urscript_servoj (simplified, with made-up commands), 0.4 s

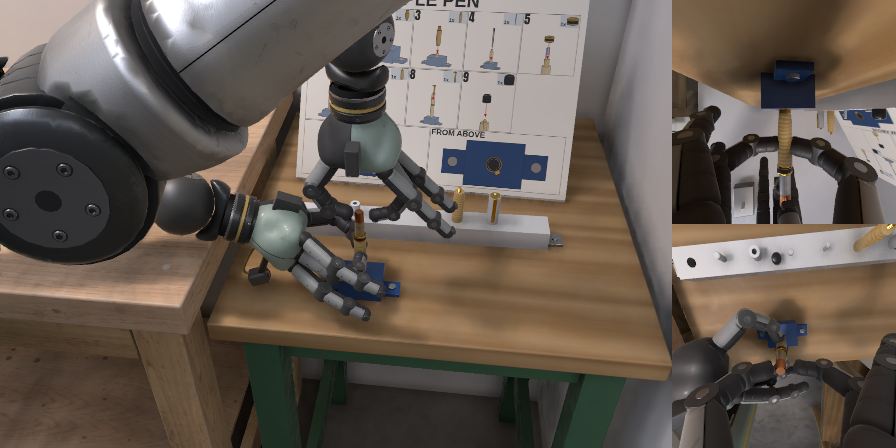R joints -2 123 -13 133 -57 12 -122, 341 -436 934, 1 -2 -100, -23 -97 1, 19, tips 0 -20 129, 23 103 129, 0 17 130, -23 101 131. L joints 66 -14 -104 78 -8 -7 -26, 341 -440 881, -6 -93 -37, 99 -10 9, 7, tips 0 14 128, 23 -77 145, 0 -11 130, -23 -77 145. Torso joints 691. Base. Camera -276 -383 1405, 79 -3 -61, -6 -100 -4
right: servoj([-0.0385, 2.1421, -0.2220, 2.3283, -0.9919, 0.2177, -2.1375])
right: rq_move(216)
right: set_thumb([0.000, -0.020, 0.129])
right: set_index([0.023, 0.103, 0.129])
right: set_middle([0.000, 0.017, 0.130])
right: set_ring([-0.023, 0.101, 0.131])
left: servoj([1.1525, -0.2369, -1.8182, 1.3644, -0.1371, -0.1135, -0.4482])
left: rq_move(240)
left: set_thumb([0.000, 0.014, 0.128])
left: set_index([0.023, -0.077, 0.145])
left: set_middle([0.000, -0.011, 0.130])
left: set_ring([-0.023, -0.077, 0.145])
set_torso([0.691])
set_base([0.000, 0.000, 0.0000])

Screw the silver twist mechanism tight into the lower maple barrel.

right: servoj([-0.0436, 2.1425, -0.2176, 2.3268, -0.9925, 0.2177, -2.1412])
right: rq_move(233)
right: set_thumb([0.000, -0.015, 0.129])
right: set_index([0.023, 0.102, 0.130])
right: set_middle([0.000, 0.013, 0.130])
right: set_ring([-0.023, 0.103, 0.130])
left: servoj([1.1545, -0.2360, -1.8185, 1.3646, -0.1378, -0.1142, -0.4496])
left: rq_move(255)
left: set_thumb([0.000, -0.001, 0.118])
left: set_middle([0.000, 0.017, 0.106])
set_base([0.000, 0.000, 0.0004])
